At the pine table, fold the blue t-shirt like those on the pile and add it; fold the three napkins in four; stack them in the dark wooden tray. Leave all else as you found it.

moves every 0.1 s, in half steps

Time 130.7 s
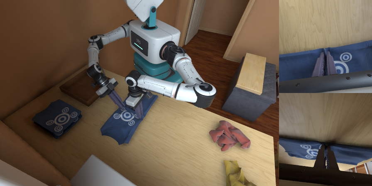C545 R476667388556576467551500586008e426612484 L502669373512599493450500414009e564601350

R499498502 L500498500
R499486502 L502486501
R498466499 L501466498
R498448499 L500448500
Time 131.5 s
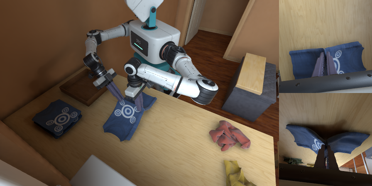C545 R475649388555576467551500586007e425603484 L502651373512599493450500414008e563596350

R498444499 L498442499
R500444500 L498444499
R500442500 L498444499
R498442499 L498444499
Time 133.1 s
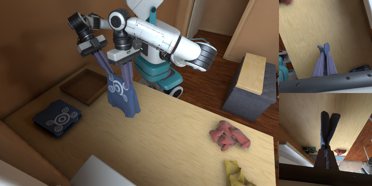C545 R466604388550574456569497572007e427580488 L488606367507599484431493428008e553564360

R466486496501522498500 L450486480493520505500e478470520
R463492496499520497500 L447492481491520504500e479474518
R462496495499520497500 L444494482490520506500e477476517
R460496494501520498500 L442494481490520506500e476482515
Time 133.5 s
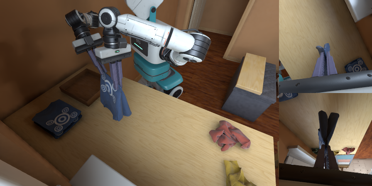C545 R458602387544573448579495561007e425578492 L476603363501597477421487440008e548558364

R460494494501520498500 L444496482490520506500
R461496493499522497500 L441498482490520506500
R460498494499522497500 L440498484490520506500
R460498494501520498500 L442500485490520506500
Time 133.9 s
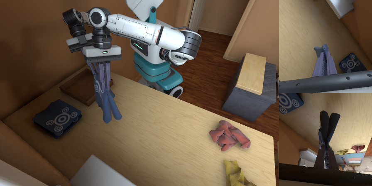C545 R449601385536573442588493547007e424577495 L463603358493595471414480454008e541556366

R462500495501520498500 L441500487491520509500
R462500495499522497500e495492518 L441500487490520510500
R461500497499522497500e497488519 L440500489488518510500
R461500497499522497500 L439500490489518508500
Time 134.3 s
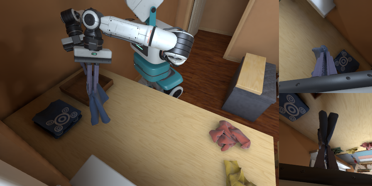C545 R441601384529572437594492534007e423575498 L452603356484593466410472467008e535557367

R461500497499522497500 L439500490491520509500
R461500497501522498500 L439500490490520510500
R461500497500520500500 L438500492490518510500
R459500496498520499500 L439500495491518509500
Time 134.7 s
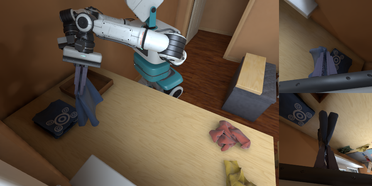C545 R431602383518572433598490516007e423574501 L436603353472588462408464484008e529559368

R458500498499520497500 L439500495492518511500
R460500499499520497500 L438500497492516514500
R461500497498520499500 L438500497493516512500
R461502497498520499500 L437500498493516512500
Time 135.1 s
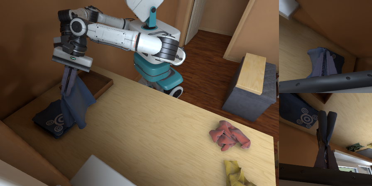C545 R422602383509571430599489501007e422573502 L422603353460583462410456499008e523561368

R460502499498520499500 L437502498492516514500
R460502499498520499500 L439502499492516514500
R459502501499520497500 L440502502493516512500
R457502500499520497500 L439502504493516512500
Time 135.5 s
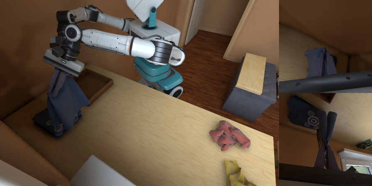C545 R413602382499570429598486486007e422572503 L409604353448577463415448512008e518564369

R456502502498520499500 L439502504495514513500
R458502502500518500500 L440502506497514514500
R457502504500516500500 L439502508497512514500
R459502505500514500500 L441502509498512512500
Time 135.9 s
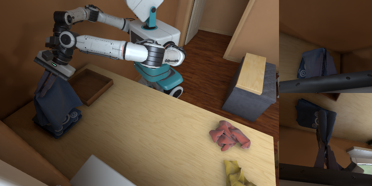C545 R403603383490570429595486473007e423571503 L395604354437570467422441521008e512568370

R456504506500516500500 L441502509498512512500
R456504506500516500500 L441502509498510512500
R456502506500514500500 L442504512498510512500
R456502510500514500500 L441504516500510513500
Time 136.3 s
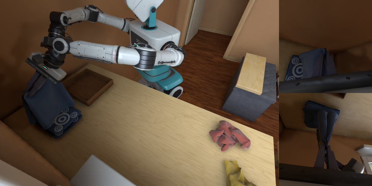C545 R393603384482570431592486462007e423571502 L382605356429564472430434528008e505573373

R456504515500514500500 L444504520500510513500
R455504517499514502500 L445502523498508512500
R455504521499510502500 L446502525499506511500
R456504524500508500500 L447504526501504512500
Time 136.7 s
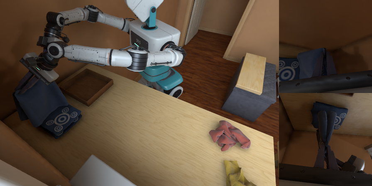C545 R383604388476570432588486455007e422572504 L369606362422558476437429532008e497578378

R454506523 L448506525501502512500
R456506524500506500500 L450506526500500509500
R461504522500506500500 L456504524500500509500
R467504519 L465502520501502507500
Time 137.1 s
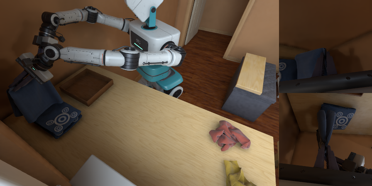C545 R374606393474570433586486451007e421574506 L359607367418553477443425532008e489582385

R477502513502502501500 L476502512500500504500
R484502509 L484504509500500504500
R493500505500502500500 L493500505
R499500502 L497500501499500502500
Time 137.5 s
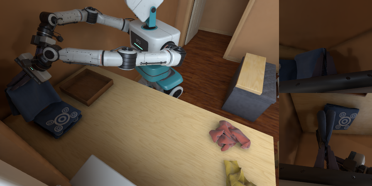C545 R371606395473570434585486450007e420575506 L356607369417551478444423532008e486584389

hold
hold
hold
R500500500
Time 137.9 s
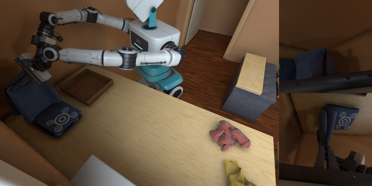C545 R371606395473570434585486450007e420575506 L356607369417551477445423533008e486584389

hold
hold
hold
hold
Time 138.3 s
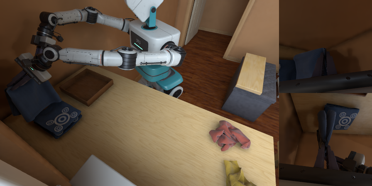C545 R371606395473570434585486450007e420575506 L356607369417551477445423533008e486584389

hold
hold
hold
hold
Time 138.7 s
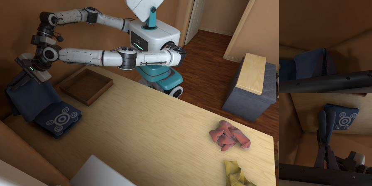C545 R371606395473570434585486450007e420575506 L356607369417551477445423533008e486584389

hold
hold
hold
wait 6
R496500507501500503500 L497500505502500501500
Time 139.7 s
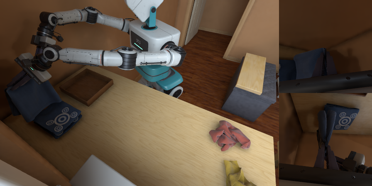C545 R371606395473570434585486450007e420575506 L356607369417551477445423532008e486584389

R492500514502500505500 L492500514503500504500
R487500525502500508500 L487500525503502506500
R484502530505500512500 L482504529505502507500
R485510528507500513500e500486525 L484512526507500508500
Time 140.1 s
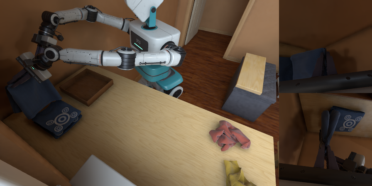C545 R368607400467570436586494450007e419574511 L353608374414547480449420530008e485585391

R491520518507500513500 L491520518507502508500
R502524505505500507500 L503522504
R514524494 L513522493501504498500
R523516487 L521514486499506493500
